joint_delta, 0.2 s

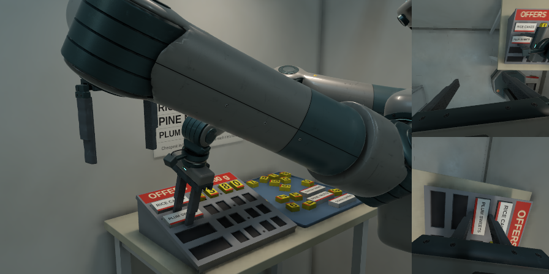R joints 102 -7 -107 85 -95 76 11, 615 155 87, 31 -4 -95, 94 -15 31, 47. L joints 146 60 -125 105 118 -99 38, 500 418 335, 0 0 -100, 0 -100 0, 128. Torso joints 620. Base. Camera -121 850 510, 67 -72 -20, -73 -68 -2

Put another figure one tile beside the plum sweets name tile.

R514511511517509507514500 B500500500
